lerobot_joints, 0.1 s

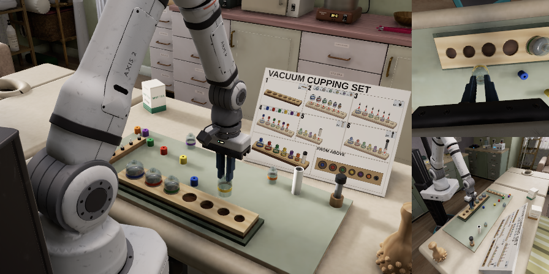R joints 25 29 125 -1 26 -3, 443 -183 123, 0 -1 -100, 36 93 -1, 14. Torso joints 518. Base. Camera -394 -309 698, 86 18 -48, 21 -98 1
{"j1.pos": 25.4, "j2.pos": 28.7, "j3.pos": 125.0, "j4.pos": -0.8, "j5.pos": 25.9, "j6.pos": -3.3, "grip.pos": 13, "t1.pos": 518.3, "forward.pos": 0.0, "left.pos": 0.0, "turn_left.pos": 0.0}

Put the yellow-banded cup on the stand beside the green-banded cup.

{"j1.pos": 18.6, "j2.pos": 26.6, "j3.pos": 130.1, "j4.pos": -0.2, "j5.pos": 23.1, "j6.pos": 2.9, "grip.pos": 8, "t1.pos": 518.3, "forward.pos": -0.1, "left.pos": 0.0, "turn_left.pos": 0.0}
